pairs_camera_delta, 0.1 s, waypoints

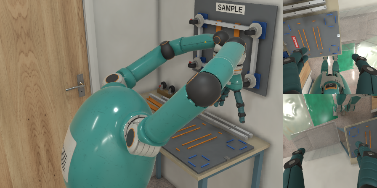R 322 60 1160, 3 93 38, -33 -35 88, 126, tips 0 -75 146, 12 74 147, -12 74 147. L 354 -24 1473, 3 93 38, 36 34 -87, 116, tips 0 67 146, 12 -66 147, -12 -66 147. Base. Camera 1691, -3 -93 -38

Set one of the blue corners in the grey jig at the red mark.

R: position x=+0 y=-1 z=+0 rotation rx=-0.1 ry=+0.0 rz=+0.0 | L: position x=-25 y=+5 z=+31 rotation rx=-0.2 ry=-5.6 rz=-2.3 grip=-16 thumb thumb_x=+0 thumb_y=-8 thumb_z=+0 index index_x=+0 index_y=+11 index_z=+0 middle middle_x=+0 middle_y=+11 middle_z=+0 | base forward=+0 left=+0 turn_left=-0.1
